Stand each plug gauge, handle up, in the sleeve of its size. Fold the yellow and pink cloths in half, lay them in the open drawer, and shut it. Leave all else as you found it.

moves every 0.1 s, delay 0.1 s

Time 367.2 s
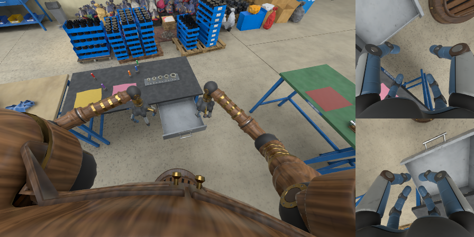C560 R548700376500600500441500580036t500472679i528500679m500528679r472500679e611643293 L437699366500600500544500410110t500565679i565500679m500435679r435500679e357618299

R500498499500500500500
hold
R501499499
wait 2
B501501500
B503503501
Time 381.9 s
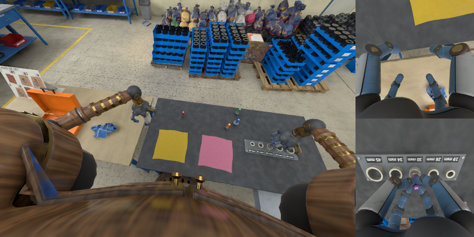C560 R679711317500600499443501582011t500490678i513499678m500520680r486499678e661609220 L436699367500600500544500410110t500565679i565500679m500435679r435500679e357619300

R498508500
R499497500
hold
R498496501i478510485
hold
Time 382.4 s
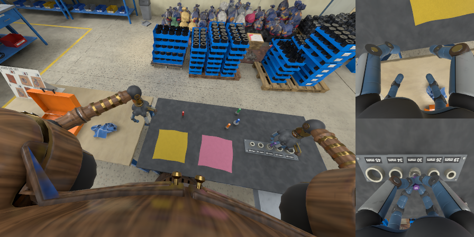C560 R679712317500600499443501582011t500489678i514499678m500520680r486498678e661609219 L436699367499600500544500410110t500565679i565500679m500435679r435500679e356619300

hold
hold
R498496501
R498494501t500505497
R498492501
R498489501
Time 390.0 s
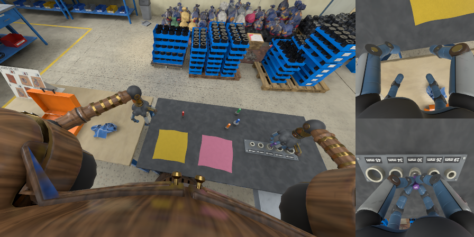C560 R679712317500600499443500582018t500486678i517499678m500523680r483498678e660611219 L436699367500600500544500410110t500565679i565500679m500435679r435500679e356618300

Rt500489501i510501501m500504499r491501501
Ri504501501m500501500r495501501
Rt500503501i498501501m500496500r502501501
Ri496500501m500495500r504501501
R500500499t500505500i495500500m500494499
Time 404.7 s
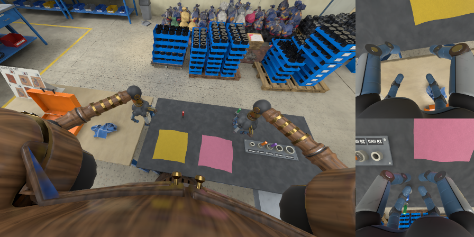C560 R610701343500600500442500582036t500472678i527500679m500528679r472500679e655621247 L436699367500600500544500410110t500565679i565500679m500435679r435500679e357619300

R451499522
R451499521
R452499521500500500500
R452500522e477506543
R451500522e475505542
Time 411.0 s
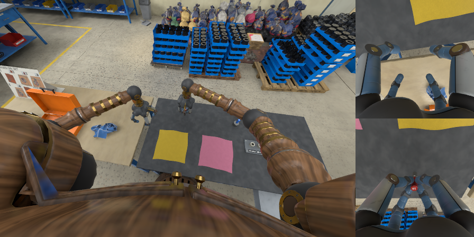C560 R516703386500600501442499582011t500484678i515500678m500515678r484500678e597626318 L437699366500600500544500410110t500565679i565500679m500435679r435500679e358619299

R547498476e538505475
R547500476e536503475
R548500476e534503472
R547500475e533503470
R547500476e532501469
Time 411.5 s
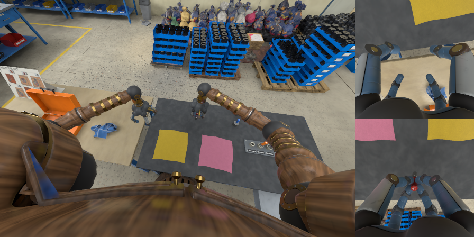C560 R541701374499600501442499582011t500484678i515500678m500515678r484500678e618630302 L437699366500600500544500410110t500565679i565500679m500435679r435500679e357618299

R548500476e530500468
R549500476e529498467
R548500476e528496467
R547500476e526495467
R547500476e524494466
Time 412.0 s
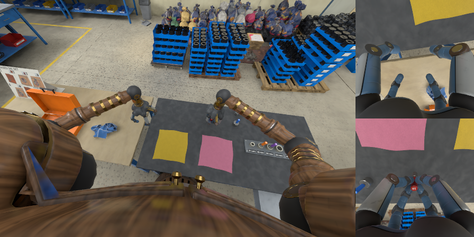C560 R567701361499600501442499582011t500484678i515500678m500515678r484500678e636630281 L437699366500600500544500410110t500565679i565500679m500435679r435500679e357618299

R547499476t500516490i475501484r525498484e523493465
R547499476e521491465
R546499476e519490466
R546499476e518489466
R546500476
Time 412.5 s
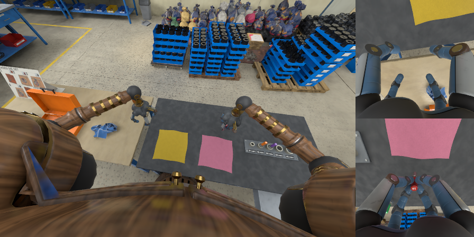C560 R593702348499600501442499582011t500484678i515500678m500515678r484500678e649626259 L436699366500600500544500410110t500565679i565500679m500435679r435500679e357619299

R546499476
R546499477
R546499477
R546499476
R546499476
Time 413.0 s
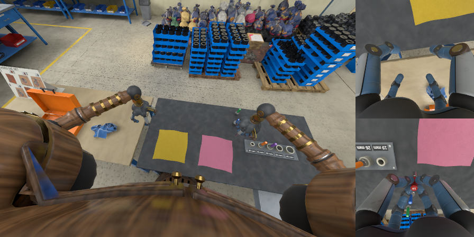C560 R618702335499600500442499582011t500484678i515500678m500515678r484500678e657620238 L436699366500600500544500410110t500565679i565500679m500435679r435500679e357619300

R545499476499500499500e508484473
R543500477e507485476
R540502480e504489478
R530505485
R516510491
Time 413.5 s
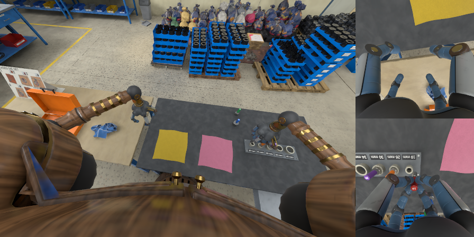C560 R643702323500600500442500581011t500484678i515500678m500515678r484500678e660612222 L436699367500600500544500410110t500565679i565500679m500435679r435500679e357619300

R505511496
hold
hold
hold
hold
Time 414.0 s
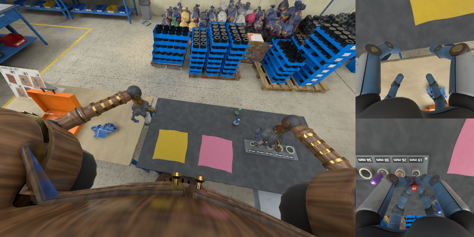C560 R648707321500600499442500582011t500484678i515500678m500515678r484500678e659613220 L436699367500600500544500410110t500565679i565500679m500435679r435500679e357619300

hold
hold
R498499500
hold
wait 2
R498499499501500500500
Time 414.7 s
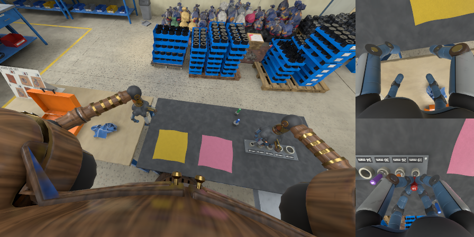C560 R647707321500600499442501582011t500484678i515500678m500515678r484500678e659613220 L436699367500600500544500410110t500565679i565500679m500435679r435500679e357619300

R496500501501500499500
R495501502501500499500
R496502502501500499500
R498503500501500499500
R499504499
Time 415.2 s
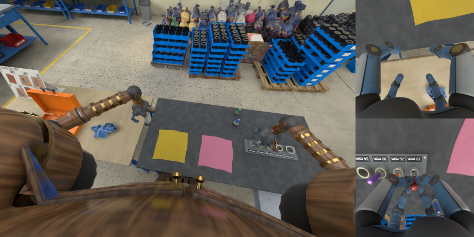C560 R646708322501600501442500582011t500484678i515500678m500515678r484500678e659614220 L436699367500600500544500410110t500565679i565500679m500435679r435500679e357619300

R500504499i476502484m502475484
R500504499
R499505499
R499505499
R499504499
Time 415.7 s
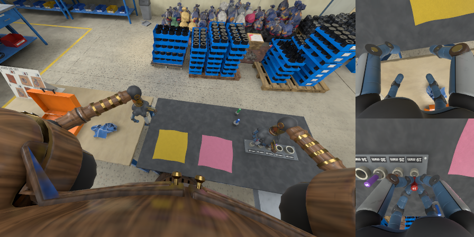C560 R646711322502600501442500582011t500484678i515500678m500515678r484500678e658616220 L436699367500600500544500410110t500565679i565500679m500435679r435500679e357619300

R499504499
R499505499
R499505499
R498504499
R498504499
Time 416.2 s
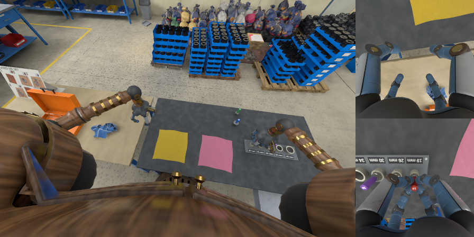C560 R646714322502600501442500582011t500484678i515500678m500515678r484500678e657617220 L436699367500600500544500410110t500565679i565500679m500435679r435500679e357619300

R499503499
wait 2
Rt500509495i487501493m501487493r513499493
R499500499t500501500i499500500m500499500r501500500
Rt500499500i501500500m500501500r499500500
R499500499t500498500i501500500m500501500r499500500
R499499499t500498499i502500499m500502499r499500499
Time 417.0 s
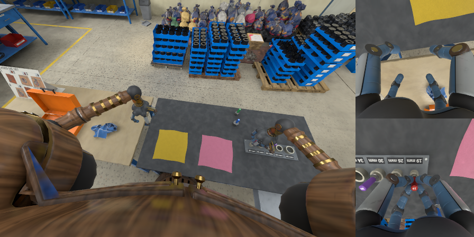C560 R646715322502600501442500582015t500482679i516500679m499516679r482500679e657618221 L436699367500600500544500410110t500565679i565500679m500435679r435500679e357619300

R500496499t500498499i503500499m500502499r498500499
R500486499t500491500i511500500m501511500r491500500
R499475501r490500500
R495470510i508500501r493500501
R491471522t500498501
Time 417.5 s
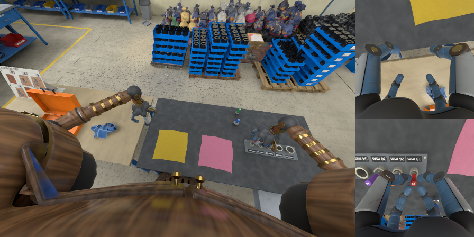C560 R645707323502600502442500582033t500473678i526500678m500525679r474500678e658616220 L436699367500600500544500410110t500565679i565500679m500435679r435500679e357619300

R486483533e505495539
R482495542499500501500e501500549
R480499546
R481499545
R481499544500500500500
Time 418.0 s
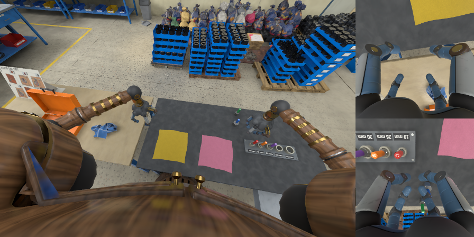C560 R637702344500600500442500582036t500472679i527500679m500528679r472500679e659614240 L436699367499600500544500410110t500565679i565500679m500435679r435500679e357619300

R481499543
R482501541e489500546
R484503537501500500500e488499541
R488506527
R492508516
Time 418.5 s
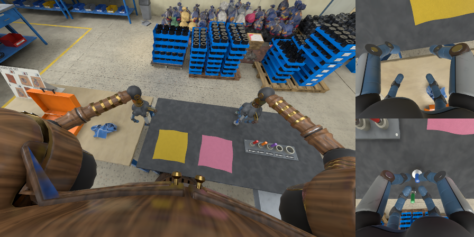C560 R628703367500600499442501582036t500472679i527500679m500528679r472500679e654615265 L436699366500600500544500410110t500565679i565500679m500435679r435500679e357619299

R497505506
R500501500
hold
R500499499
hold
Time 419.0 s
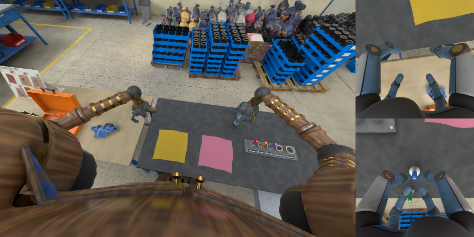C560 R626705370500600500442500582036t500472679i527500679m500528679r472500679e652616270 L436699366500600500544500410110t500565679i565500679m500435679r435500679e357619299

hold
hold
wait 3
R501499499
hold
hold
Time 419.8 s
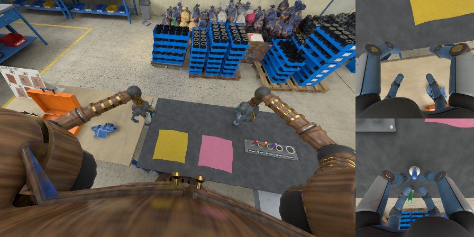C560 R627705370500600500442500582036t500472679i527500679m500528679r472500679e652616270 L436699366500600500544500410110t500565679i565500679m500435679r435500679e357619299

hold
R500509498t500505500i495500500m500495500r505500500
R500518497
R499522497t500505500i495500500m500494500r506500500
R499521499t500506500i495500500m500494500r506500500
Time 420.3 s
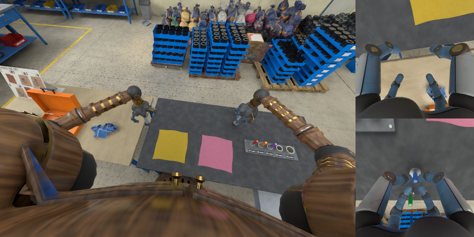C560 R627710369500600500442500582028t500477679i524500679m500524679r476500679e651618269 L436699366500600500544500410110t500565679i565500679m500435679r435500679e357619299

R500516499t500505500i495500500m500494500r506500500
R500510499t500505500i495500500m500494500r506500500
R499506499t500506500i494500500m500494500r506500500
R499503498i494500499m500499499r506500499e500499504
Rt500502499i498500499m500497498r502500499
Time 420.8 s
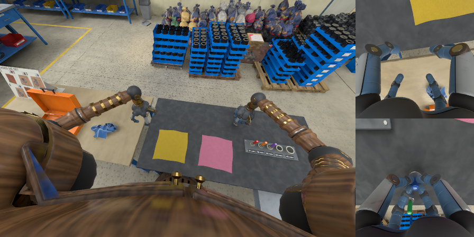C560 R627717369500600500442500582015t500484680i517500680m500518680r483501680e648621270 L436699366500600500544500410110t500565679i565500679m500435679r435500679e357618299

Rt500507496i490500494m500487493r512499493
Rt500513491i481500487m500476486r522499486
Rt500518489i474500483m500471482r528499481
Rt500517489
R500498499
R500496499t500511493i483501490m500480488r520500488
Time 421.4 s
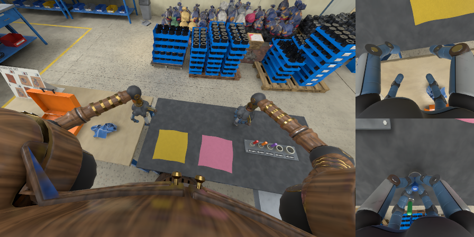C560 R627718369500600500442500582011t500486678i516500678m500516679r485500679e648621270 L436699366500600500544500410110t500565679i565500679m500435679r435500679e356618299

R500487499m500480489r519500489
R500476499t500512493i482501489m500479488r521500488
R504465496t500514491i479501487m500477486r523500485
R511459492t500513492i482501489m500479487r521500487
R525471483t500514492i479502488m500477486r523500486e514485485
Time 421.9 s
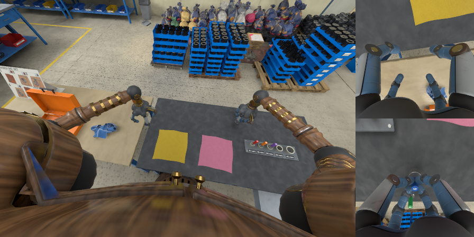C560 R627709368500600500442500582012t500485678i516500678m500516679r484500679e651618268 L436699366500600500544500410110t500565679i565500679m500435679r435500679e356618299

R537487474t500516491i477502486m500474484r526500484e514489476
R543496470t500517490i476502485m500473483r527500483e512493471
R544497470e510494472
R544498470r527499482e509494473
R543498470e508494474
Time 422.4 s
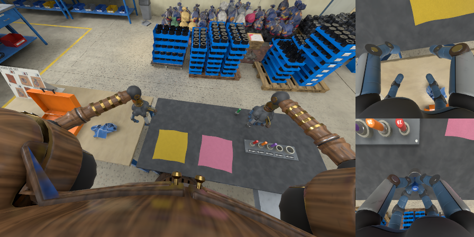C560 R647702356500600500442500582011t500486678i516500678m500516679r485501679e658613253 L436699366500600500544500410110t500565679i565500679m500435679r435500679e356618299

R542498470e506494476
R542497471e505493478
R542497471e505493479
R542497470e505493480
R542497470e504493482
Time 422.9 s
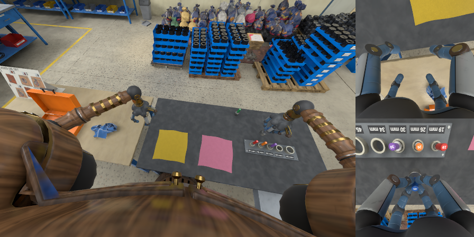C560 R671702340500600500442500582011t500486678i516500678m500516679r485500679e662609238 L436699366500600500544500410110t500565679i565500679m500435679r435500679e356619300

R542497471e503493484
R542497471e502494486
R542497470e502494488
R542497470e502494490
R541497471e502494492
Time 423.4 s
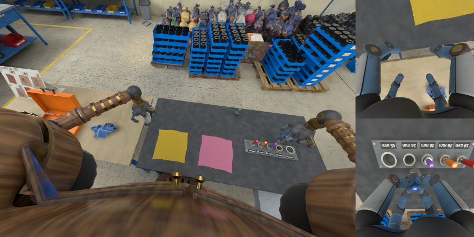C560 R695702324499600500442500582011t500486678i516500678m500516679r485500679e663606227 L436699367500600500544500410110t500565679i565500679m500435679r435500679e356619300

R538499473e502496495
R533502476e501498499
R520507485e499502502
R508510493e499505506
R501506498e499504505
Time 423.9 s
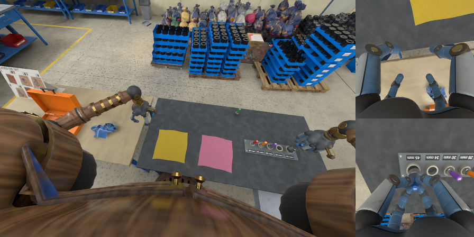C560 R714704311499600500442500582011t500486678i516500678m500516679r485500679e663605224 L436699367499600500544501410110t500565679i565500679m500435679r435500679e356619300

Re500501503
hold
R498497499
Ri476503485
hold
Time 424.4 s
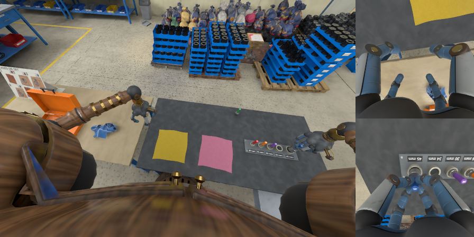C560 R715707310500600500442500582011t500486678i516500678m500516679r485500679e663606224 L436699367500600500544500410110t500565679i565500679m500435679r435500679e356619300

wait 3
R498496500
hold
R498497499
hold
hold
R499498499501500500500
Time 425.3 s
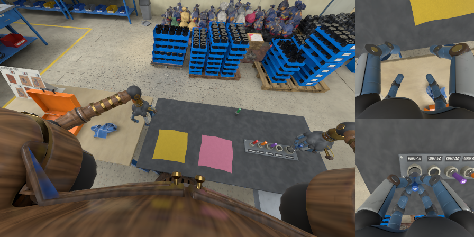C560 R715707310500600500442500582011t500486678i516500678m500516679r485500679e663606224 L436699367500600500544500410110t500565679i565500679m500435679r435500679e356619300

R499500498503500500500
R499501497504500500500
R499502498
R499502499
R499503499
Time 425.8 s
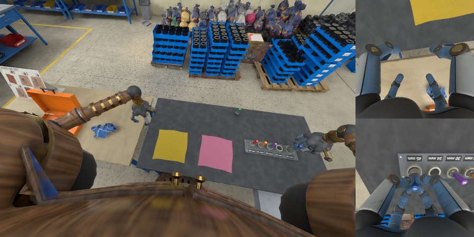C560 R715708310500600504442497582011t500486678i516500678m500516679r485500679e662608222 L436699367500600500544500410110t500565679i565500679m500435679r435500679e356619300

R499503499
R498503499
R498502499
R499502499t499517490i476504485
R499503499
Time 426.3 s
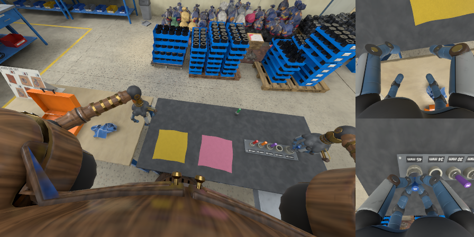C560 R715711310500600504442497582011t500486678i516500678m500516679r485500679e661609223 L436699367500600500544500410110t500565679i565500679m500435679r435500679e356619300

R499503499
R499502499
R498502499
R498502499
R499501499
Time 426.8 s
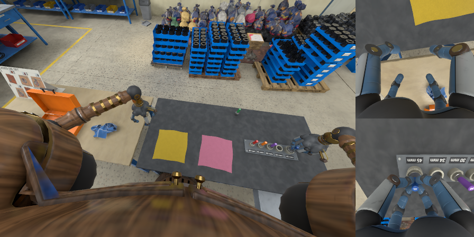C560 R715715310500600504442497582011t500486678i516500678m500516679r485500679e660611224 L436699367500600500544500410110t500565679i565500679m500435679r435500679e356619300

Rt499516490r528499481
R498500499
hold
R498501499t499515491i479504487m501476485r525500484
Rt500507496i490502494m500489494r512500493
R498500499t500499500i500499500m500499500r500499500
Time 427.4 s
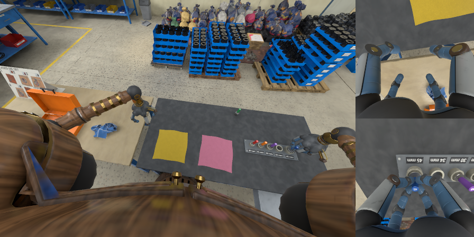C560 R715715310500600504442497582011t500486678i515500678m500517679r485501679e661611224 L436699367500600500544500410110t500565679i565500679m500435679r435500679e356619300

R498499499i501500500m500501500r499500500
Rt500498500i502500500m500501500r499500500
R499499498t500498499i502500499m500502499r499500499
R499497498t500496500i504500500m500503499r497500499e502496502
R499487499t500490500i510500500m501509499r490499499e504492499
R499474500t500490501i509500501m501510499r488499499e505488495
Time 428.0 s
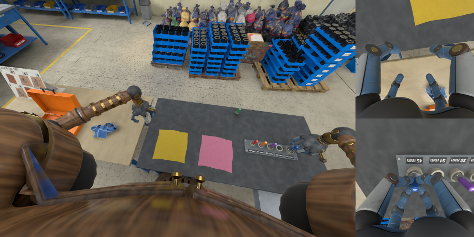C560 R715715310500600504442497582018t500482678i518500678m499520679r481501679e661611224 L436699367500600500544500410110t500565679i565500679m500435679r435500679e356619300

R491469507m501507500r492499500e506487498
R481471518
R473480528m500500501r501500500
R467492536i501500500r501500500
R463499539499500500500m500499500e501502528
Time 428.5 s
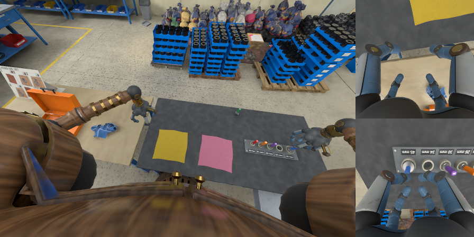C560 R708701318500600504442497582037t500472679i527500679m500529679r471500679e663605224 L436699367500600500544501410110t500565679i565500679m500435679r435500679e356618300

R462500539e500501530
R463498538e499503531
R463498538500500501500e497504533
R463498538e496504535
R463498538500500500500e495503536
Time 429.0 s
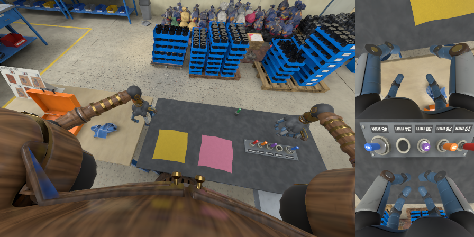C560 R688702339500600502442498582036t500472679i528500679m500528679r472500679e663607239 L436699367499600500544500410110t500565679i565500679m500435679r435500679e356619300

R463499538e494503537
R463499538500500500500e493502539
R463499538
R463498538500500500500
R463498538
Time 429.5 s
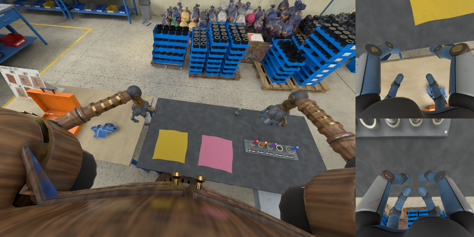C560 R668701361500600502443499582036t500472679i528500679m500528679r472500679e659608258 L436699366499600500544500410110t500565679i565500679m500435679r435500679e356618300

R463499538500499500500
R463499538500499500500e483497544
R464499538500500500500
R465500537
R466502534500500500500
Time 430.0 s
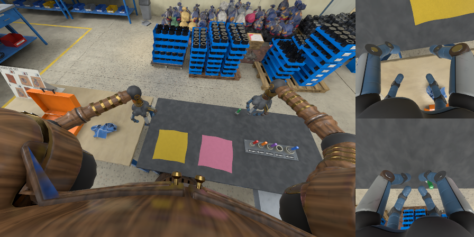C560 R648701383500600500442500582036t500472679i528500679m500528679r472500679e651608281 L436699366499600500544500410110t500565679i565500679m500435679r435500679e356618299

R473504527
R482508517
R492507508
R498502502
hold
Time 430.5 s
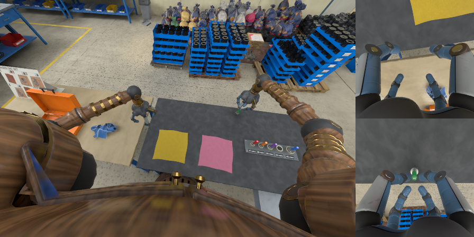C560 R636705396499600499442500582036t500472679i528500679m500528679r472500679e641609294 L437699366500600500544500410110t500565679i565500679m500435679r435500679e357618299

hold
hold
hold
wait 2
R501499498
hold
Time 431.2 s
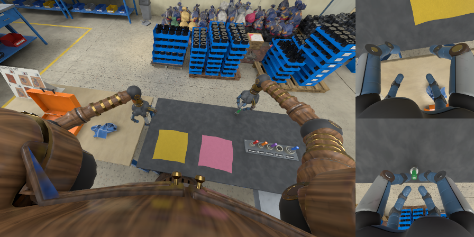C560 R636705396500600500442500582036t500472679i528500679m500528679r472500679e641609294 L436699366500600500544500410110t500565679i565500679m500435679r435500679e357618299

hold
hold
R500508497t500504500i496500500m500496500r503500500
R501517496t500505500i495500500m500495500r504500500e493505505
R501521497t500505500m500495500r504500500
